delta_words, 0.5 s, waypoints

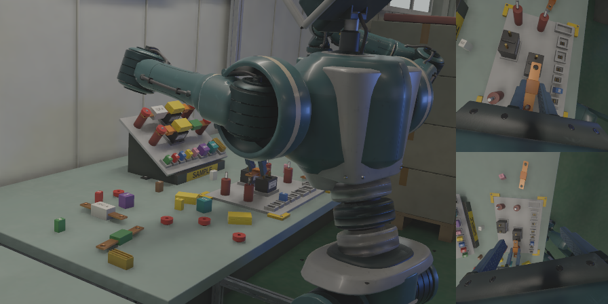R 253 219 1532, 0 100 1, 96 0 -27, 110. L 105 391 1430, 27 87 41, 84 -1 -54, 24. Base. Camera 480, 2 24 97, 100 -7 0

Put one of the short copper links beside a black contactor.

R right 0 tipaway 0 L left 1 down 4 near 1 tipaway 0 close 24 B500500500
